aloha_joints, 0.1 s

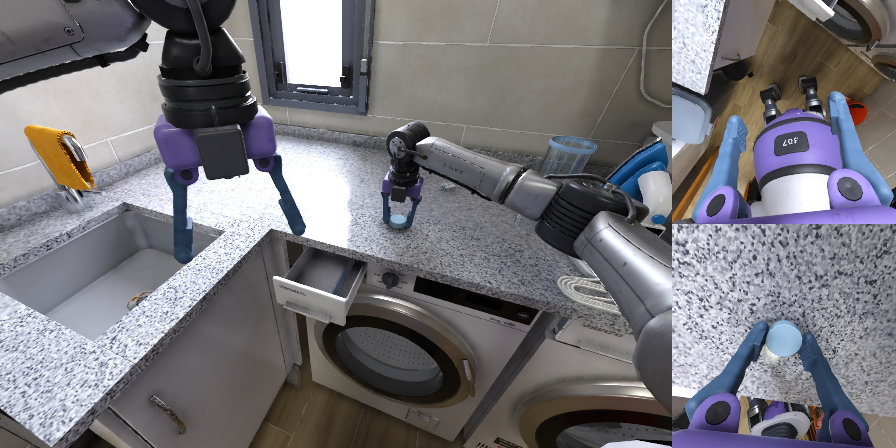R joints 74 46 -68 70 -110 93 -115, 606 -408 910, 7 -8 -99, -71 -71 0, 39. L joints 110 6 -77 92 -69 103 -89, 376 -33 1138, 0 0 -100, 0 -100 0, 100. Torso joints 214. Camera 121 -34 1320, 75 -31 -58, -38 -92 0
[1.912, 0.109, -1.346, 1.609, -1.211, 1.806, -1.560, 1.00, 1.296, 0.806, -1.195, 1.213, -1.913, 1.623, -2.006, 0.39, 0.214]

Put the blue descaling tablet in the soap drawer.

[1.912, 0.110, -1.346, 1.609, -1.211, 1.806, -1.561, 1.00, 1.340, 0.798, -1.182, 1.241, -1.889, 1.687, -1.976, 0.29, 0.214]
